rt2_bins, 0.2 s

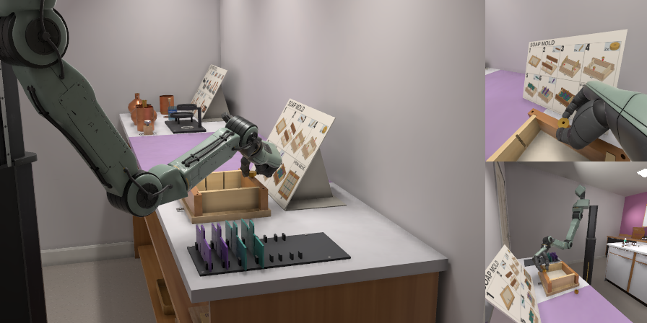R 175 716 102, -55 38 -74, 56 83 0, 11, tips 19 35 149, 21 76 150, 8 54 76, -14 52 68. Base. Camera 984 -833 559, -46 85 -24, 88 48 -1

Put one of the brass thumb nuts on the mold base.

0 127 127 128 128 128 87 255 128 128 128 128 128 128 128 128 128 128 128 128 128 128 128
